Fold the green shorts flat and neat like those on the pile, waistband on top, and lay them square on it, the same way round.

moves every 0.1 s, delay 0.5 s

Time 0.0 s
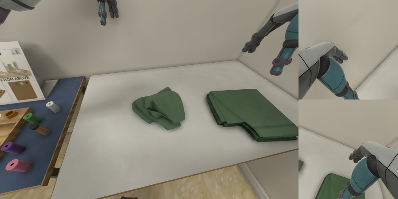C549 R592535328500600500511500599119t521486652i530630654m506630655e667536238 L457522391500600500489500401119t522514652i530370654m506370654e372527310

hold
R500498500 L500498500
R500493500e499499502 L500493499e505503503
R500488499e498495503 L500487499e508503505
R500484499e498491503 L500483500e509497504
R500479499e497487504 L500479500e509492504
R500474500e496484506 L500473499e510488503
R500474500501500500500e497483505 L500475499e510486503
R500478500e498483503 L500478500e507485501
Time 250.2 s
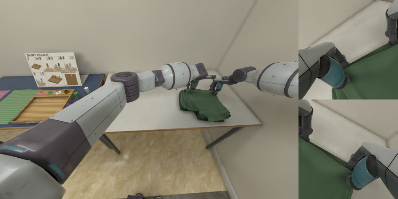C549 R632643396491598485503515599006t522545652i530570654m506571654e653536277 L587643398508598484493484401003t522453652i530430655m506430654e476573333

R501506504e496499507 L500504505
R500505503500500499500e498501503 L500504504
hold
R501506502 Lm500508497
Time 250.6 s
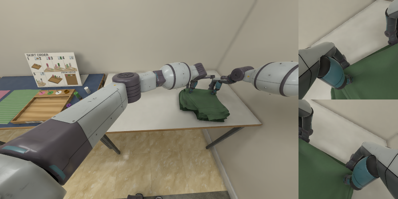C549 R631644399490598485503515599006t522545652i530570654m506572654e651538280 L587645401508598484493484401003t522453652i530430655m506430654e478573332

hold
hold
Lt502476491
Lm501508496
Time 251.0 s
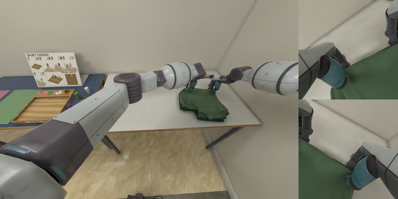C549 R632645400491598485503516599006t522545652i530570654m506572654e650538282 L587645402508598484493484401003t522453652i530429655m506430654e479573332

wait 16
R501504501 L500503502
R501504502t502515495i499493497m500498498 Lt501486494i500509496m500501498
R500503502501501500500t500492500i499513500m500514500 L500502503501500500500t499510500i500488500m500486500
R500502502501502500500t500471501i499526501m500525500 L500500503t499530501i500472500m500471500
R501500502t500467501i500524501 L500499503502500500500t499535501
R500499502501501500500t500470500i500522500m500516500 L501499502t500532499i500478499m500483500
R500499501501501500500t500481498i500511499m500511500 L501499501501500500500t500521498i500490499m500491500
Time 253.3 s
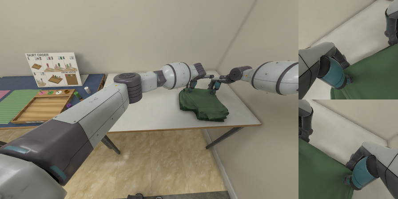C549 R632645400491598485503516599006t522545652i530570654m506572654e650538282 L587645402508598484493484401003t522453653i530429655m506430654e478573332

R500498501501501500500t500495499m500506500 L501498501501500500500t500513498m500495500
R500499502501501500500t500503500i500501500 L500499502501500500500i500499500
R500500503501502500500t500506501 L500499503t499501500
R500500504t500505501 L500500504t499498501
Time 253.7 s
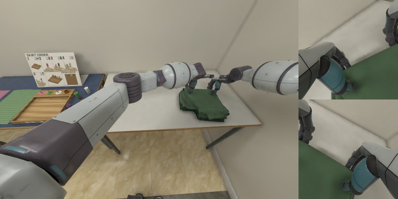C549 R632645401491599486505515599058t521517654i530595655m506596654e650537281 L587645403508599486494486401058t521482653i530404655m506403654e478573332

R500499504 L500500504t500496501
R501500504500501500500 L500500503t500494501
R501500504 L501500503t500493501
R501500504501501500500 L501500503
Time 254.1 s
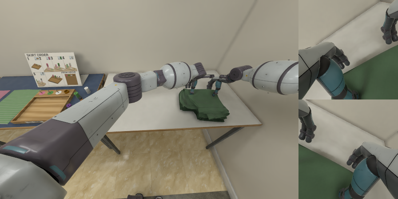C549 R632644402491599487507513599074t521509653i530604654m506603654e650537281 L587644404508599487494488401081t522498651i530396654m506396654e478572332

R501500503 L500500504t500496500
R501501502
R500500502500501500500 L500500502
hold
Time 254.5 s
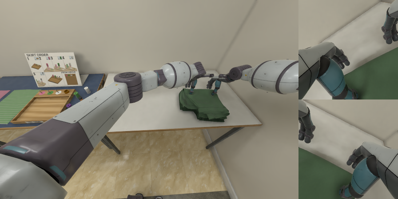C549 R632644403490599488509513599070t521513653i530603655m506603654e649537282 L587644406508599487494487401075t521492653i530396654m506396654e479572332

hold
R500501500
hold
hold
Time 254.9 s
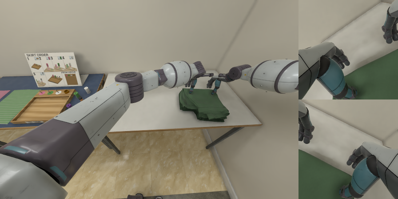C549 R632644405490599489509512599070t521513653i530603655m506603654e649537283 L587644407508599487494487401070t521487653i530396654m506396654e480572331

hold
R500497500 L500497500
R500492500 L499492500
R500484499 L499484500e494490504
R500478498 L498478498e492487506
R501473497 L496472497501500500500e488486507
R501472496501499500500 L492470495502501500500
